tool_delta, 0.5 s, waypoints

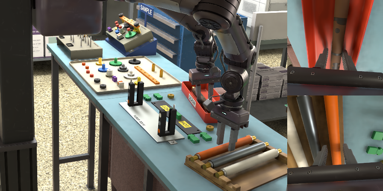R 290 662 1288, 1 100 0, -60 0 80, 38. L 273 681 1682, 10 100 2, -98 10 -19, 34. Base. Camera 706, 2 37 93, 100 -6 0

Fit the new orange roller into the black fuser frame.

R500500512500500500479 L500500500500500500500 B500500500
